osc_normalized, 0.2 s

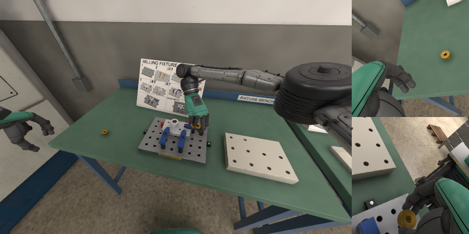R 478 -107 120, -1 0 -100, -94 -35 1, 23, tips 14 28 124, 24 66 126, 6 67 125, -10 43 56, -22 42 51. L 378 421 171, 0 0 -100, -98 -18 0, 50, tips 15 -15 125, 23 -79 126, 6 -79 125, -10 -40 66, -21 -39 60. Base. Head -2 35. Camera 130 -2 472, 75 -2 -66, -3 -100 0

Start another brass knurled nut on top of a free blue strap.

[-0.057, 0.213, 0.033, 0.003, -0.005, 0.399, 0.82, 0.000, 0.000, 0.000, 0.000, 0.000, 0.000, 0.000, 0.000, 0.000, 0.000, 0.000, 0.000, 0.000, 0.000, 0.000, 0.000, 0.000, 0.000, 0.000, 0.000, 0.000, -0.03, 0.000, 0.000, 0.000, 0.000, 0.000, 0.000, 0.000, 0.000, 0.000, 0.000, 0.000, 0.000, 0.000, 0.000, 0.000, 0.000, 0.000, 0.000, 0.000, 0.000]
